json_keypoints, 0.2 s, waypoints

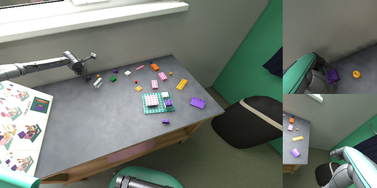R 396 -339 377, 0 0 -100, 100 0 0, 96, tips 15 -12 123, 21 106 124, 4 106 125, -13 107 122, -28 104 102. L 624 504 22, 0 0 -100, -73 -68 0, 19, tips 15 -23 124, 15 -71 125, 7 -43 74, -10 -40 66, -21 -39 60. Base. Head 12 40. Camera 174 18 508, 59 16 -79, 20 -98 -4
{"right": {"points": [396.1, -339.1, 496.8, 337.8, -338.9, 377.0, 453.8, -339.0, 376.7], "thumb": [15.0, -12.0, 123.1], "index": [21.1, 105.6, 124.2], "middle": [4.0, 106.3, 125.3], "ring": [-12.5, 106.7, 121.6], "little": [-28.1, 104.4, 102.2]}, "left": {"points": [624.3, 503.8, 141.9, 609.6, 490.1, 21.9, 638.4, 517.1, 21.8], "thumb": [14.8, -22.6, 123.9], "index": [15.1, -70.9, 125.4], "middle": [6.7, -43.4, 74.2], "ring": [-10.1, -39.9, 65.8], "little": [-21.1, -39.1, 59.6]}, "base": [0.0, 0.0, 0.000], "head": [0.210, 0.697]}

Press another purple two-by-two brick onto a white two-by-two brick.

{"right": {"points": [396.2, -339.2, 496.7, 337.9, -339.0, 376.9, 453.9, -339.1, 376.6]}, "left": {"points": [624.2, 504.0, 141.9, 616.3, 496.7, 22.0, 631.6, 511.0, 21.9], "thumb": [14.8, -28.0, 123.9], "index": [15.1, -64.0, 124.9], "middle": [6.6, -43.5, 73.6], "ring": [-10.2, -40.0, 65.5], "little": [-21.5, -39.1, 60.0]}}
